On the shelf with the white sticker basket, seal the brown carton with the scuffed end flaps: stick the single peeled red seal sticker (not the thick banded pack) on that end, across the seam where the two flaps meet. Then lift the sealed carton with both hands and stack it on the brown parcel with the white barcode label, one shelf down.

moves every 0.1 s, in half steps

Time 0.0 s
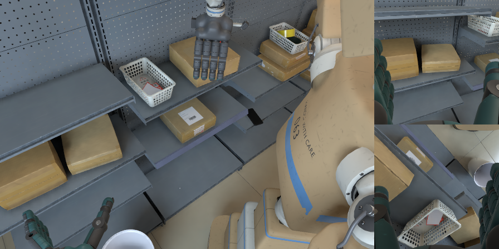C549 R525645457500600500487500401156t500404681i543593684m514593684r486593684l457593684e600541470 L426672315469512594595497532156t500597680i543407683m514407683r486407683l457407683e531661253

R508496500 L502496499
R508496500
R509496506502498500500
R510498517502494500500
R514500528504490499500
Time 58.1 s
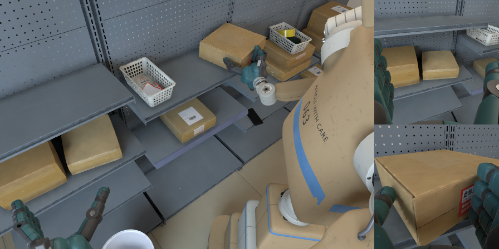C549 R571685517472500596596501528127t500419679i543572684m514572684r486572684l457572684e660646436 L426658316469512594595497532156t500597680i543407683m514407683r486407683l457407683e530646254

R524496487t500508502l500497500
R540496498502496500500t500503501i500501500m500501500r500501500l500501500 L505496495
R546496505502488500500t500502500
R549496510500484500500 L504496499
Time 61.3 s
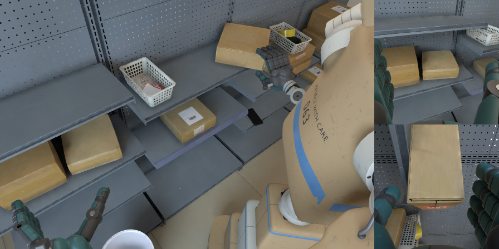C549 R597688516453496588502400497118t500426680i543570684m514570684r486570684l457570684e677629432 L426658316469512594595497532156t500597680i543407683m514407683r486407683l457407683e530646253

R494498515t500505500i500495500m500495500r500495500l500495500
R498498510t500505500i500495500m500495500r500495500l500495500
R497496505t500507500i500494500m500494500r500494500l500494500
Rt500511500i500490500m500490500r500490500l500490500
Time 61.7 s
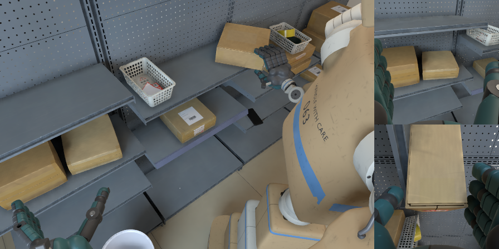C549 R596688518453496588502400496106t500432680i543563683m514563683r486563683l457563683e676630435 L426658316469512594595497532156t500597680i543407683m514407683r486407683l457407683e530646253

Rt500512500i500488500m500488500r500488500l500488500
Rt500512500i500488500m500488500r500488500l500488500
Rt500512500i500489500m500489500r500489500l500489500
Rt500511500i500495500m500501500r500501500l500495500
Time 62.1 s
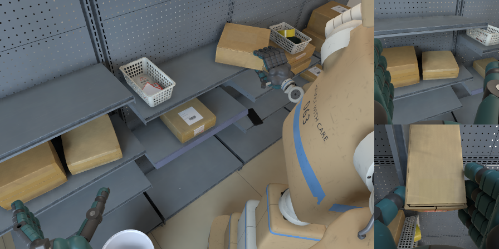C549 R595688518453496588502400496085t500441680i543552684m514552684r486552684l457552684e676630435 L426658315469512594595497532156t500597680i543407683m514407683r486407683l457407683e530646253

Rt500499500i500495500m500502500r500502500l500495500
hold
Ri500495500l500495500
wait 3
Ri500499500m500499500r500499500l500499500
Rt500510500i500496500m500496500r500496500l500496500
Rt500519498i500492499m500492499r500492499l500492499
Rt500525497i500490499m500489499r500489499l500490499
Rl500490499
Rt500524497i500488499m500488499r500488499l500488499
hold
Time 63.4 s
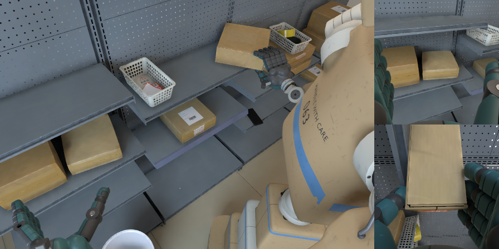C549 R596688518453496588502400496082t500443680i543552684m514552684r486552684l457551684e676630435 L426658316469512594595497532156t500597680i543407683m514407683r486407683l457407683e530646253

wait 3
R503496497
hold
hold
R503498488500498500500 L517502506503504513500t500497500i500503500m500503500r500503500l500503500
R501498480498494500500 L531508518508510527500t500491500i500509500m500509500r500509500l500509500
R498498475498492500500 L539514524509512531500t500488500i500512500m500512500r500512500l500512500
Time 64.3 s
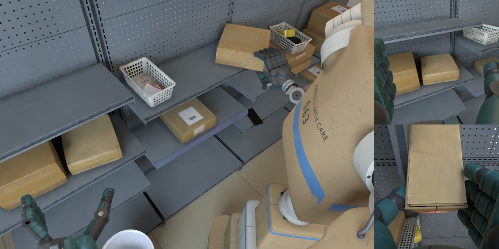C549 R595688515451496587502400497082t500443680i543552684m514552684r486552684l457551684e677629433 L430659318472505596596508527152t500591681i543413684m514413684r486413684l457413684e531648254

R497498472500488500500 L539514526509512531500t500489500i500511500m500511500r500511500l500511500
R494498466500484500500 L543516527509512529500t500490499i500510500m500510500r500510500l500510500
R492498459498482500500 L544516530507512529500t500497499i500504500m500504500r500504500l500504500
R489498454498478500500 L546518530507512529500t500497500i500503500m500503500r500503500l500503500
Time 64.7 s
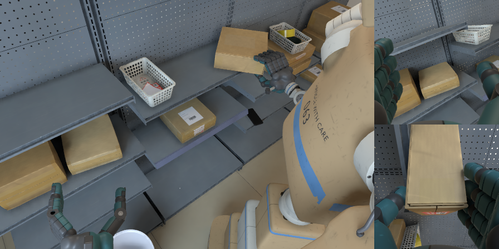C549 R594688509444496583502400497082t500443680i543552684m514552684r486552684l457552684e679629430 L438663324479496598594526521132t500581681i543423684m514423684r486423684l457423684e534651259

R485498453500474500500 L548518532509514529500t500499500i500500499m500500499r500500499l500500499
R478498455500474500500 L551520533509514529500t500493501i500502500m500502500r500502500l500502500
R471498460498472500500 L553520536507512531500t500499500i500499500m500499500r500499500l500499500
R469496468498468500500 L555520536507512531500t500494501i500503501m500503501r500503501l500503501
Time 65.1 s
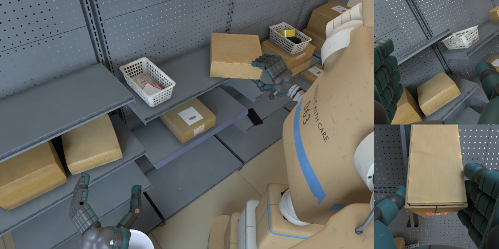C549 R588688499428496570503400497082t500443680i543552684m514552684r486552684l457552684e680627428 L450668333492485599586549514129t500579681i543424684m514424684r486424684l457424684e535654265

R470496472500466500500 L556520539507512529500t500500499i500501500m500501500r500501500l500501500
R477496476500464500500 L556520541507512529500t500498500
R487496478500462500500 L556520539507514529500t500494501i500503500m500503500r500503500l500503500
R500496482500460500500 L556520539507514531500t500501500i500499500m500499500r500499500l500499500
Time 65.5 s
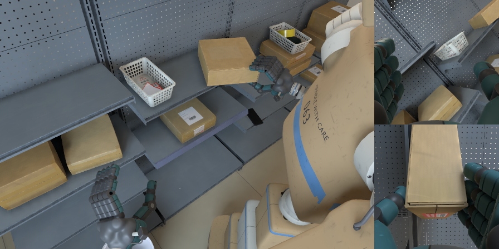C549 R583688494413496549504400498082t500443680i543552684m514552684r486552684l457552684e680624433 L463673342505479598574566510123t500575681i543426684m514426684r486426684l457426684e536657272

R508496483500460500500 L558520539507512531500
R514496485500460500500 L558518539507512529500t500503499
R515496483500460500500 L556518541507514529500
R513496483500460500500 L554518540507514531500
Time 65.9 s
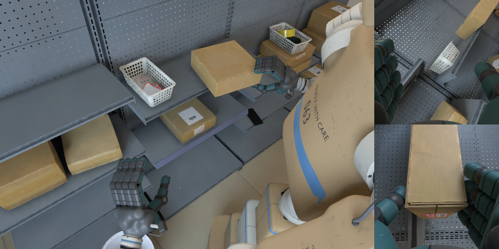C549 R586688490403496523504400499082t500443680i543552684m514552684r486552684l457552684e678621441 L475678352519476595558581509127t500578681i543425684m514425684r486425684l457425684e537658279

R509496480500462500500 L554518540505512530500
R506496475500462500500 L554518538505512530500
R501496469500462500500 L555518536507514531500
R495496462500466500500 L551518535507514529500
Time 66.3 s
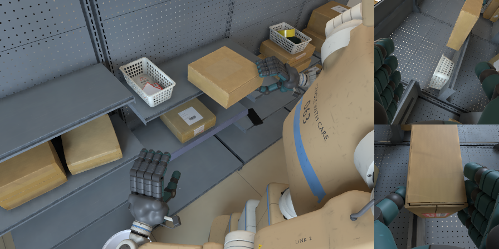C549 R587689485400496499504400500082t500443680i543552684m514552684r486552684l457552684e674621448 L486682360531477592541591509127t500578680i543425684m514425684r486425684l457425684e537658286

R486496457500472500500 L547516536507512529500
R482494454500478500500 L547516534507512531500
R480494456500484500500 L546516532505512530500
R482494458498488500500 L544516530505512530500
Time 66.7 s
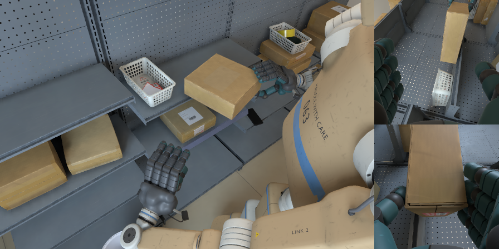C549 R583689475402496482504400501082t500443680i543551684m514552684r486552684l457551684e672622449 L497687369545481587518598512127t500578680i543425684m514425684r486425684l457425684e536657293

R482494465498492500500 L541514527505512528500
R491496479 L525508515504508517500
R498496491
R501496496500498500500
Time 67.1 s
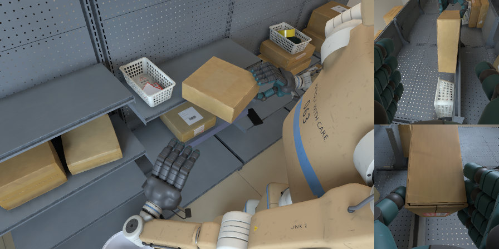C549 R581689472402496480504400501082t500443680i543551684m514552684r486552684l457551684e673622448 L501689372551484585508599514127t500578680i543425684m514425684r486425684l457425684e535656296

hold
L502496499
L502496499
R497496489
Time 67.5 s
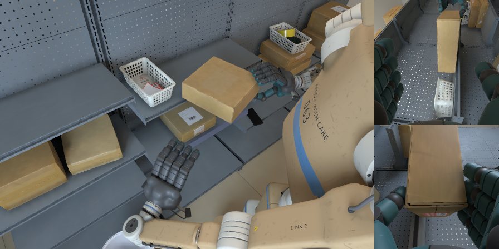C549 R581689472402496480504400501082t500443680i543551684m514552684r486552684l457551684e673622448 L501689372551485585508599513127t500578680i543425684m514425684r486425684l457425684e535656296

R490496473
R481496454500500500500
R474496440
R469496433 L502496499
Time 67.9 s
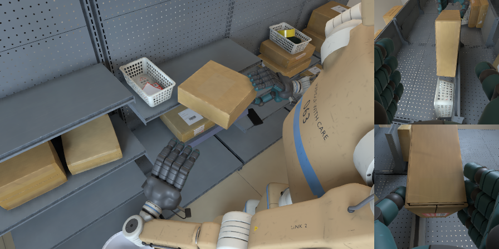C549 R576689462402496481504400501082t500443680i543551684m514551684r486551684l457551684e675623444 L501689372551484585508599513127t500578680i543425684m514425684r486425684l457425684e535656296

R464496429500500500500 L505496503
R460496428 L510498509
R458496428498500500500 L513498514
R456496429498500500500 L516498518502498500500t500499500
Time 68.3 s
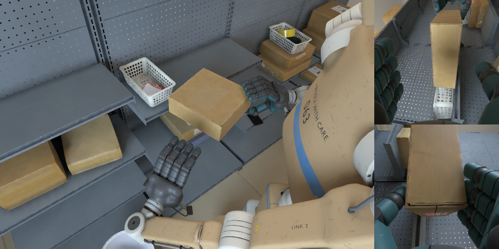C549 R566689446402496483504400501082t500443680i543551684m514551684r486551684l457551684e678627434 L503689374551484585508599513127t500578680i543425684m514425684r486425684l457425684e537657297

R453496431498502500500 L517496523t500495501i500501500m500501500r500501500l500501500
R450496434 L518498525t500497500i500504500m500504500r500504500l500504500
R449496438498500500500 L517498525500498500500t500494501i500502500m500502500r500502500l500502500
R450496444 L517498523t500499500
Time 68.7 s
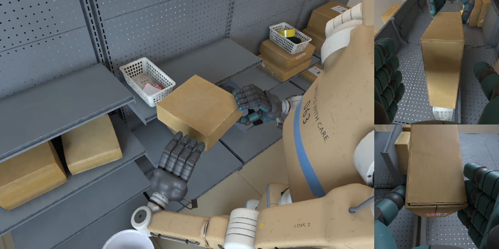C549 R555688433401496486504400500082t500443680i543551684m514551684r486551684l457551684e677635420 L506689380550484585508599514121t500574681i543427684m514427684r486427684l457427684e541659300

R456496452498500500500 L516496518
R465496460 L513496516t500495500i500502500m500502500r500502500l500502500
R471496468498498500500 L512498511t500500499i500501500m500501500r500501500l500501500
R481498479498498500500 L507498506t500498500i500504500m500504500r500504500l500504500
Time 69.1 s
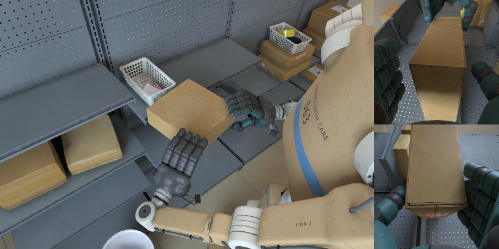C549 R548688426401496487504400500082t500443680i543551684m514551684r486551684l457551684e674641410 L508689384550484585508599514119t500572681i543428684m514428684r486428684l457428684e544660302

R492498490 Lt500496500i500502500m500502500r500502500l500502500
Lt500487501i500505501m500505501r500505501l500505501
L503496497t500501500i500499500m500499500r500499500l500499500
Lt500496500i500503500m500503500r500503500l500503500
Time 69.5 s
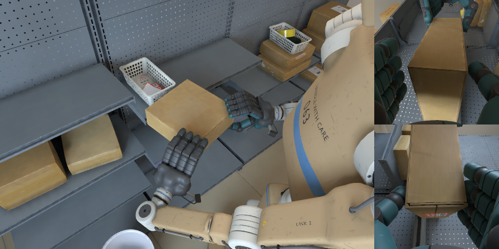C549 R547688425401496487504400500082t500443680i543551684m514551684r486551684l457551684e674642409 L508689384550484585508599514111t500568681i543431684m514431684r486431684l457431684e544660302

Lt500500499i500500499m500500499r500500499l500500499
Lt500494499i500506499m500506499r500506499l500506499
Lt500490500i500511500m500511500r500511500l500511500
Lt500489500i500512500m500512500r500512500l500512500
Lt500489500i500512500m500512500r500512500l500512500
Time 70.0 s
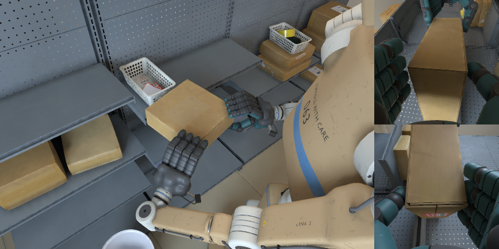C549 R547688425401496487504400500082t500443680i543551684m514551684r486551684l457551684e674642410 L508689384550484585508599514097t500562681i543439684m514439684r486439684l457439684e544660302

Lt500501500i500512500m500512500r500512500l500512500
Lt500496500i500501500m500501500r500501500l500501500
Lt500486499i500502500m500501500r500501500l500501500
Lt500475498i500505500m500503500r500503500l500503500
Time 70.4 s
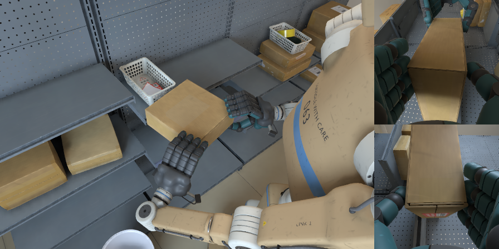C549 R547688425401496487504400500082t500443680i543551684m514551684r486551684l457551684e674642410 L508689384550484585508599514087t500560681i543447684m514447684r486447684l457447684e544660302

Lt500476497m500506500r500506500l500506500
Lt500475496i500511499m500511499r500511499l500511499
hold
Lm500512499
Lm500511499
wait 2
L503494495
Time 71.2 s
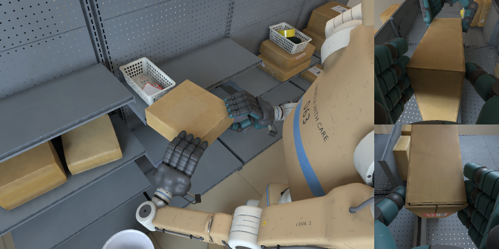C549 R547688425401496487504400501082t500443680i543551684m514551684r486551684l457551684e674642409 L509689384550484585508599514083t500556680i543446684m514446684r486446684l457446684e544660302

hold
L503494495
hold
hold
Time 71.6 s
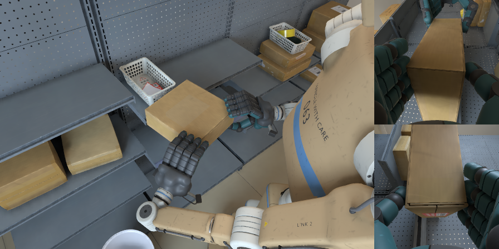C549 R547688425401496487504400501082t500443680i543551684m514551684r486551684l457551684e674642410 L509689384549484585508599514083t500556680i543446683m514446683r486446683l457446683e545661302

R503484497 L501482494
R502472490 L501470488
R501470469500498500500 L502468466502498500500
R501474445502496500500 L502474441502496500500
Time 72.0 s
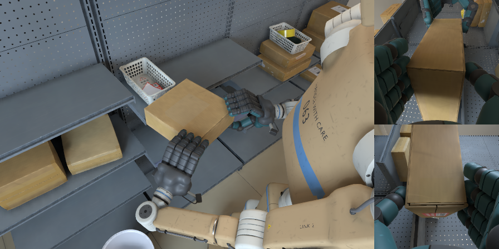C549 R546685423401496487503400502082t500443680i543551684m514551684r486551684l457551684e675640407 L509685381549485586508599513083t500556680i543447683m514446683r486447683l457447683e549663300

R500482426502494500500 L503484420502496499500
R499490419502494500500 L503492412504496499500
R498496425502494500500 L502496418504496501500
R499496438502494500500 L502496433
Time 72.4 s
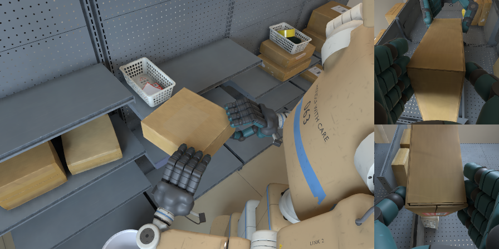C549 R545683407401497485503400501082t500443680i543551684m514551684r486551684l457551684e673641387 L509684364546484588508599514083t500556680i543447683m514447683r486447683l457447683e556667289

R500496465 L501496461
R503496488 L501496488
L502496500502500500500
R505498503
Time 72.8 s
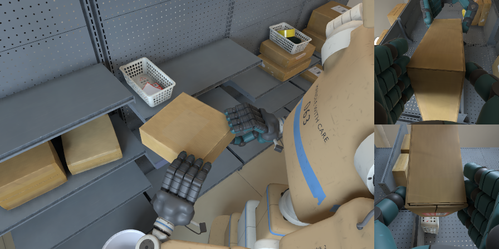C549 R545683402401497483503400501082t500443680i543551684m514551684r486551684l457551684e672641381 L509684359545484588508599514083t500556680i543447683m514447683r486447683l457447683e556668286

hold
R502498499501498502500
R502500499 L500500498
R502508499e500514506 L500508500e496512501
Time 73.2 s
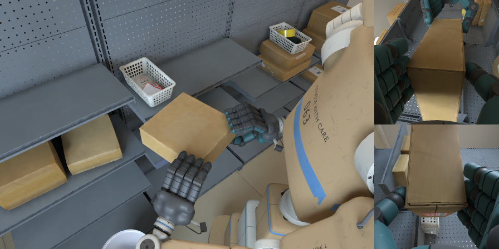C549 R545683402402496483503400502082t500443680i543551684m514551684r486551684l457551684e672641382 L509684359545484588508599514083t500556680i543447683m514447683r486447683l457447683e556668286

R504518499e501524504 L500516500e498524501
R504526499e501532504 L500526498e498532500
R502532499e501538504 L500532498e496536501
R502540500e499544506 L500540498e496540501
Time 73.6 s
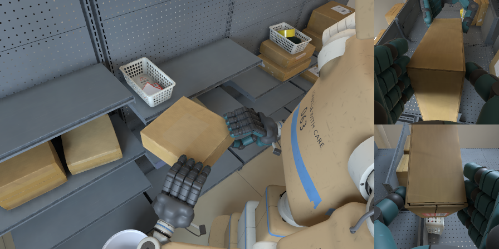C549 R545690402402497483503400501082t500443680i543551684m514551684r486551684l457551684e672647382 L509690359545484588508599514083t500556680i543447683m514447683r486447683l457447683e556674286

R502548500e498548508 L500546498e494540500
R504548499e498546508 L502548500e494540500
R504542499e500544506 L502542499e496540501
R504536499e500542506 L500536498e498540500
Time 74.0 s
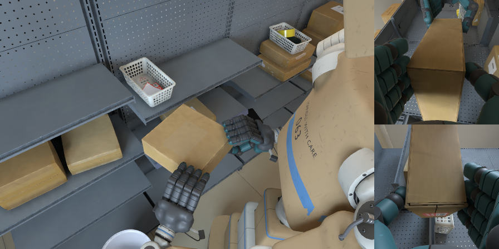C549 R545700402402497483503400501082t500443680i543551684m514551684r486551684l457551684e671657383 L509701359545484588508599514083t500556680i543447683m514447683r486447683l457447683e556683286

R502536499e501542504 L500536498e498540500
R502540499e499544504 L500538498e496540499
R502540499e499544506 L500538498e496540501
R504538499e500542506 L500536498e498542500
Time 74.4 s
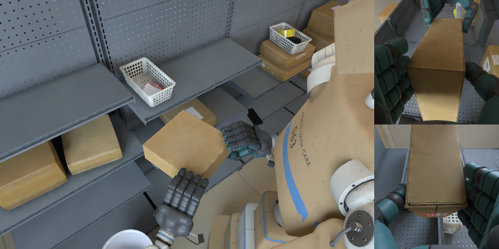C549 R545710402402496483503400501082t500443680i543551684m514551684r486551684l457551684e671666382 L509710359545484588508599514083t500556680i543447683m514447683r486447683l457447683e556693286

R504538501e500542506 L502538499e498542500
R504540501e500542506 L502540499e498540501
R504538499e499542506 L500538498e496540499
R502540499e499542504 L500538498e496540499
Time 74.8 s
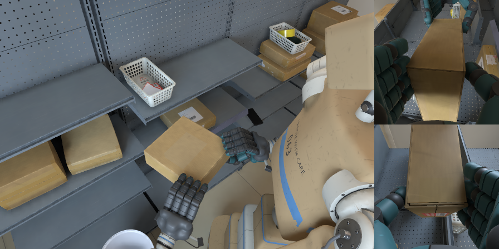C549 R545719402402497483503400501082t500443680i543551684m514551684r486551684l457551684e671675383 L509720359545484588508599514083t500556680i543447683m514447683r486447683l457447683e556702286

R502538499e499542504 L500536498e498540500
R502536499e501540504 L500534498e498542500
R504536499e501540504 L502536499e498542500
R504540499e500542506 L502540499e498542500
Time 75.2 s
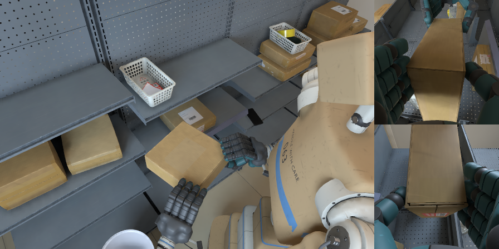C549 R545728402402496483503400501082t500443680i543551684m514551684r486551684l457551684e671684383 L509728359545484588508599514083t500556680i543447683m514447683r486447683l457447683e556711286

R502540500e500542506 L502538499e498542500
R502536500e500542506 L500536498e498542500
R502538499e501542504 L500538498e498542500
R504540499e499542504 L500540498e496542499
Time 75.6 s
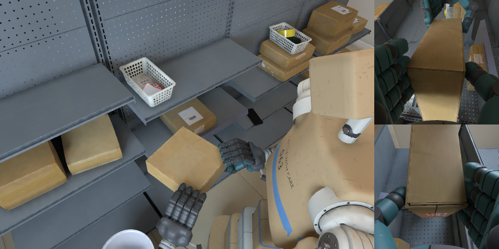C549 R545736402402497483503400501082t500443680i543551684m514551684r486551684l457551684e671693383 L509736359545484588508599514083t500556680i543447683m514447683r486447683l457447683e556721286

R502538499e499542506 L500538498e498542500
R502540500e499542506 L500538498e498542500
R502540500e499542506 L500538498e498542500
R504536499e501540504 L500536498e498542500
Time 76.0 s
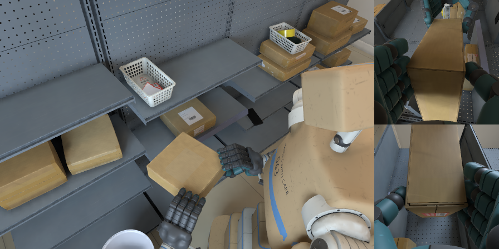C549 R545746402402497483503400501082t500443680i543551684m514551684r486551684l457551684e671702383 L509747359545484588508599514083t500556680i543447683m514447683r486447683l457447683e556730286

R504530499e501536502 L500530498e500544498
R502522500e503532503 L502522499e502540499
R502514500e501522504 L502514499e500526500
Le498510500
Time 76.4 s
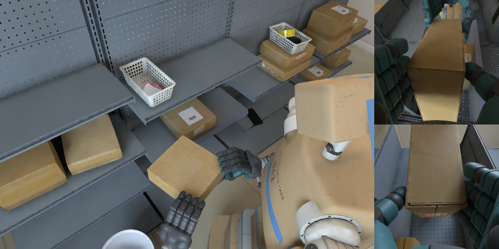C549 R545752402402497483503400501082t500443680i543551684m514551684r486551684l457551684e671709383 L509753359545484588508599514083t500556680i543447683m514447683r486447683l457447683e557738286

L500498498
hold
R502500499
hold
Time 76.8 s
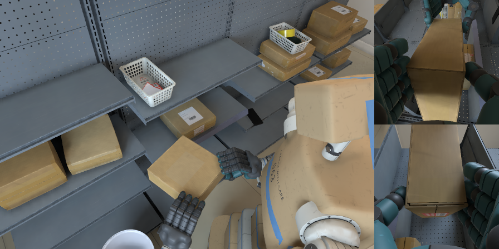C549 R545752402402497483503400501082t500443680i543551684m514551684r486551684l457551684e671709382 L509753359545484588508599514083t500556680i543447683m514447683r486447683l457447683e557739286

R504498501
R515502516502502500500 L507500520502504500500
R530508538502508500500 L514506551502508500500
R531512559500510502500 L511508573502510500500
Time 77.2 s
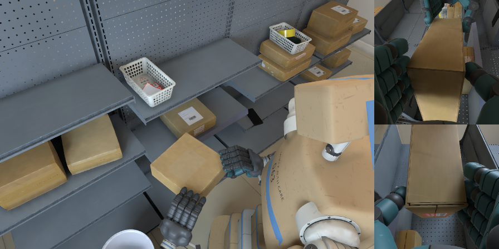C549 R549753408401497486503400501082t500443680i543551684m514551684r486551684l457551684e673708386 L511754366549483586509599514083t500556680i543447683m514447683r486447683l457447683e556738290

R520510569500508502500 L505506580502508500500
R502508573502504500500 L495504577
R492506574 L490504572
R485506568502498500500 L488504563501496502500
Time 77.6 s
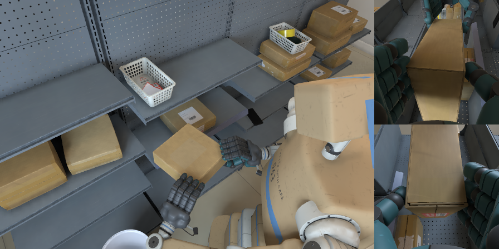C549 R548755424401497488503400501082t500443680i543551684m514551684r486551684l457551684e675707405 L510756383551484584509599514083t500556680i543447683m514447683r486447683l457447683e548734301

R483506560 L487504552
R484506548501498502500 L488504540502494500500
R484506539502496500500 L490504533502494500500
R485504533502496500500 L492502525502494500500
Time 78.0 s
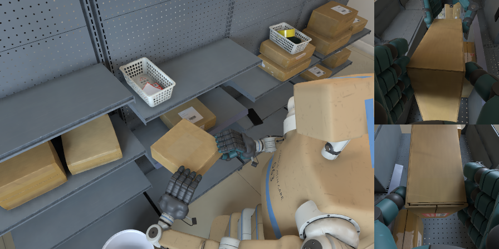C549 R545757433401497485503400501082t500443680i543551684m514551684r486551684l457551684e671709421 L508758391548484586509599514083t500556680i543447683m514447683r486447683l457447683e543730306

R486502530 L492500523
R490504522502498500500 L494502517502496500500
R495508513 L496506509
R499512506 L500510502
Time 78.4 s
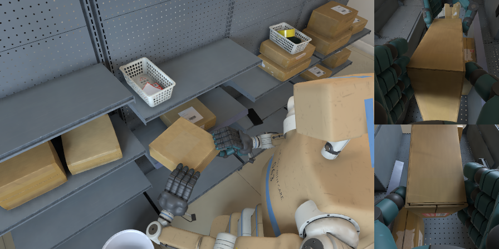C549 R542759439402497483503400501082t500443680i543551684m514551684r486551684l457551684e668710428 L506760396546484587508599514083t500556680i543447683m514447683r486447683l457447683e540727309

R502514500 L500510498
R502510499 L501506496
R502504499500498500500
hold
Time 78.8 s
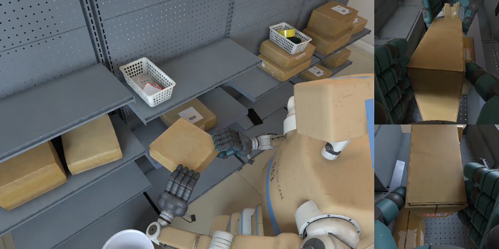C549 R542761438402496483504400501082t500443680i543551684m514551684r486551684l457551684e667712427 L506762396546483587507599515083t500556680i543447683m514447683r486447683l457447683e536725309

hold
R502502500 L501498496
L501500496t500481499i500507500m500508500r500508500l500508500
R502502500 Lt500494500i500503500m500503500r500503500l500503500
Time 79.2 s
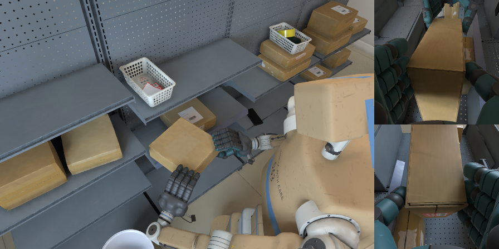C549 R542761439402496483504400500082t500443680i543551684m514551684r486551684l457551684e667712428 L506763396546483587507599515084t500556680i543446683m514446683r486446683l457446683e535724310

Lt500501500i500499500m500499500r500499500l500499500
Lt500501500i500499500m500499500r500499500l500499500
Lt500501500i500498500m500498500r500498500l500498500
L502496499t500501500i500497500m500497500r500497500l500497500
Lt500505500i500494500m500494500r500494500l500494500
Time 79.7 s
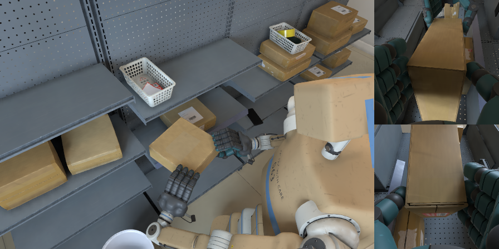C549 R542762439402496483505400500082t500443680i543551684m514551684r486551684l457551684e666712428 L506763396546483587508599515090t500560680i543444684m514444684r486444684l457444684e534724310

Lt500512500i500490500m500489500r500489500l500489500
Lt500514500i500490500m500490500r500490500l500490500
Lt500509500
Lt500504500
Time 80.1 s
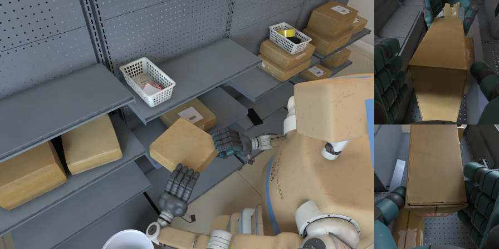C549 R542762439402496483504400499082t500443680i543551684m514551684r486551684l457551684e666712428 L506763396546483587508599515112t500571680i543433684m514433684r486433684l457433684e534724310

hold
R502498500 L503496495t500502500i500497500m500497500r500497500l500497500
R504498509494502499500 L503496478t500508500i500491500m500491500r500491500l500491500
R505498520494504499500 L503496462t500512500i500487500m500487500r500487500l500487500
R505498530496506499500 L503496455
